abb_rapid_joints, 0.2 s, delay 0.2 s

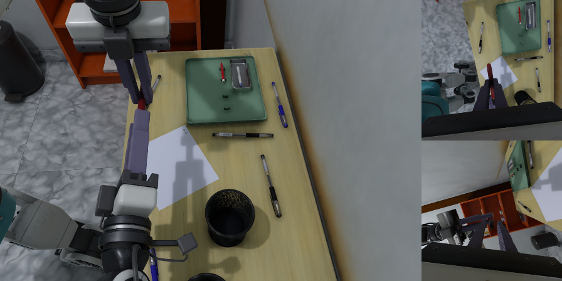R joints 96 8 -112 89 42 33 163, 366 255 193, -26 97 -1, -38 -11 -92, 32. L joints 142 66 -114 116 118 -103 153, 350 314 199, 0 0 -100, 97 26 0, 12. Torso joints 199. Base. Camera 546 2 600, -12 52 -85, 97 22 0
T_ROB_R: MoveAbsJ [96.1,8.0,-111.9,89.2,42.0,32.8,163.3], vmax, fine, tool0;
T_ROB_R: g_MoveTo 31.5;
T_ROB_L: MoveAbsJ [142.0,66.4,-114.4,115.5,118.0,-103.2,153.2], vmax, fine, tool0;
T_ROB_L: g_MoveTo 12.0;
Set_torso [199.4];
Set_base [0.0,0.0,0.0];

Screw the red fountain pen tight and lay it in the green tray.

T_ROB_R: MoveAbsJ [96.1,7.8,-111.9,88.9,42.0,33.0,163.5], vmax, fine, tool0;
T_ROB_R: g_MoveTo 50.5;
T_ROB_L: MoveAbsJ [142.2,67.6,-114.4,115.6,117.7,-104.1,152.4], vmax, fine, tool0;
T_ROB_L: g_MoveTo 0.3;
